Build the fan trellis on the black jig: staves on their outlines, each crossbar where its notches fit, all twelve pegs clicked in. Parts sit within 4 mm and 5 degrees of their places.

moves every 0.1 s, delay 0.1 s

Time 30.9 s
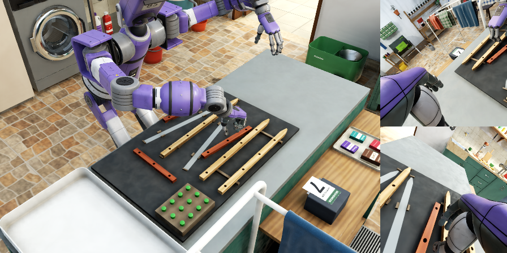C541 R543733507499600499587501550031t515523625i523570626m506570625r490541566e450679493 L582697603500600500445500583096t515512623i521394624m504394625r487393622e539684681

R511500488500519499500
R511500488500519500500
R511499488500519500500
R511500488500520500500e506487506 Le500501500
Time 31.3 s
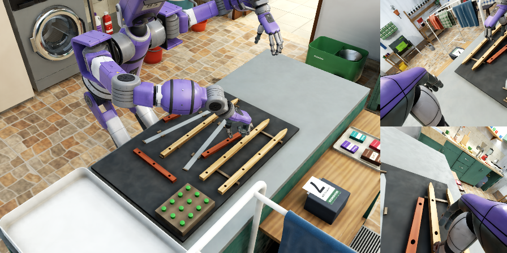C541 R548733502499600500597501524031t515523625i523570626m506570625r490541566e452677494 L582697603500600500445500583096t515512623i521394624m504394625r487393622e539684681

R511500488500520499500
R511499488499519499500
R511500488499519500500
R511500489500520500500
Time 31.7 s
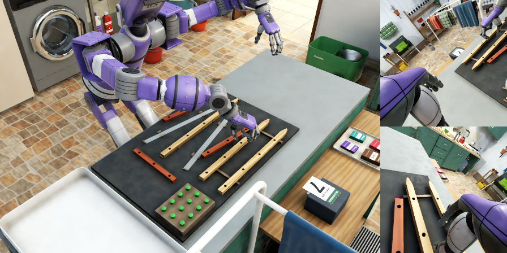C541 R553733497500600500600500495031t515524625i523570626m506570625r490541566e456672498 L582697603500600500445500583096t515512623i521394624m504394625r487393622e539684681

R511500488500520499500
R511500488500519499500
R511500489500519500500
R511500489500519500500
